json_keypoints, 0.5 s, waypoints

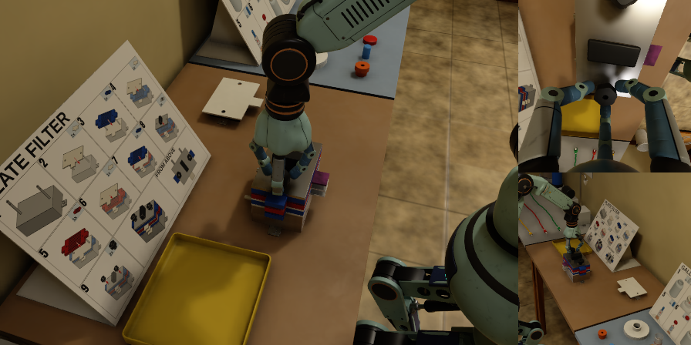R 370 132 129, 1 0 -100, -97 25 -1, 36, tips 0 -26 146, 23 13 147, -22 14 147. Camera 176 647 707, 29 -63 -72, -91 -42 0
{"arm": {"points": [368.9, 131.7, 249.5, 397.4, 124.6, 129.7, 342.8, 138.6, 129.2], "thumb": [0.0, -25.8, 146.2], "index": [23.0, 12.7, 146.6], "middle": [-22.3, 14.5, 146.5]}}

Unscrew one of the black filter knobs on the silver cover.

{"arm": {"points": [369.0, 131.9, 248.9, 374.2, 101.8, 129.0, 364.7, 161.7, 128.9], "thumb": [0.0, -27.7, 146.3], "index": [24.7, 14.1, 146.7], "middle": [-24.3, 14.5, 146.5]}}
